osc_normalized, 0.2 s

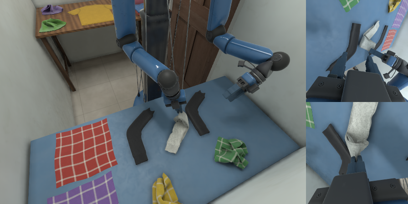R 386 -81 831, 14 34 -93, -39 -84 -37, 4. L 452 128 913, -4 -67 -74, -4 -74 67, 51. Base. Camera 718 -380 1444, -55 25 -79, 39 92 2

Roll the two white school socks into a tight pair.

[-0.040, -0.019, 0.011, -0.050, 0.036, -0.181, 0.94, 0.000, 0.000, 0.000, 0.000, 0.000, 0.000, -0.09, 0.000, 0.000, 0.000]
